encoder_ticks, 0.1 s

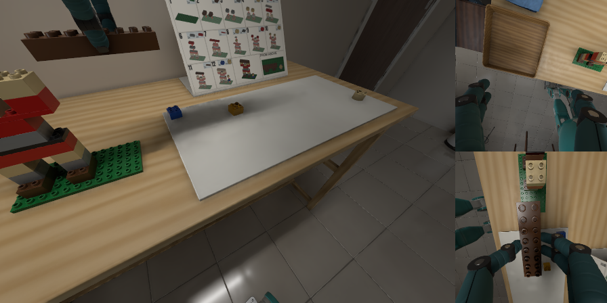R joints 110 51 -83 105 102 -82 88, 442 -74 970, -1 1 -100, 98 -21 -1, 25, tips 0 -22 145, 12 20 146, -12 21 146. L joints 106 93 -67 96 -72 106 -60, 441 400 1124, 0 0 -100, 0 -100 0, 126, tips 0 75 145, 12 -74 147, -12 -74 147. Torso joints 455. Base. Head -39 46. Camera 169 -51 1000, 54 -44 -72, -63 -78 0
3302,2634,1102,3244,3207,1113,3054,25,0,-22,145,12,20,146,-12,21,146,3251,3110,1283,3135,1233,3254,1363,126,0,75,145,12,-74,147,-12,-74,147,455,0,0,2048,1605,2568

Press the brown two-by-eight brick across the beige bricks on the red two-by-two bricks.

3333,2545,1099,3130,3226,1099,3038,11,0,6,132,12,-3,137,-12,-1,137,3251,3111,1283,3135,1233,3254,1363,126,0,75,145,12,-74,147,-12,-74,147,455,0,0,2048,1607,2568
